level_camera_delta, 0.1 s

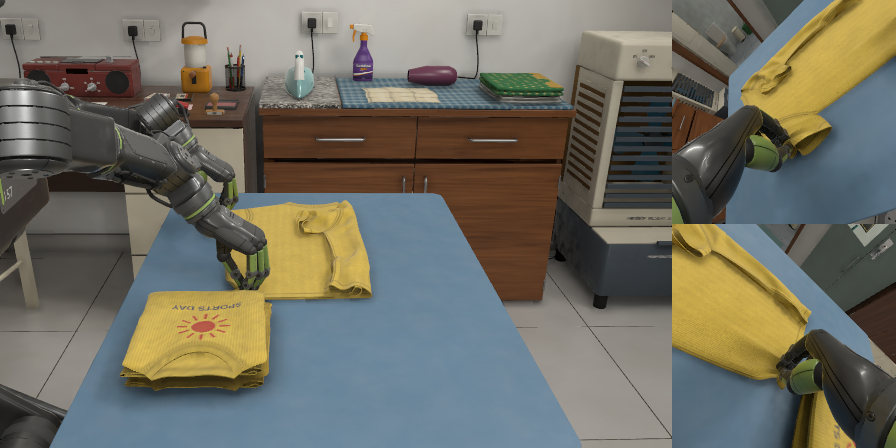R -143 500 982, -2 100 0, 100 2 5, 0, tips 14 48 120, 19 56 126, 4 55 124, -12 51 122, -28 53 110. L -234 495 1278, -2 100 0, -100 -2 -5, 0, tips 17 -45 121, 21 -58 126, 4 -55 124, -12 -52 122, -27 -54 109. Base. Camera 517, 1 37 93, 100 -2 0

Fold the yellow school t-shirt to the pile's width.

R501496500500500501500t505519490i500483493m501493497r500499500l501499500 L502487500499500501500t502478489i499518493m500506497r500501500l500501500 B500500500
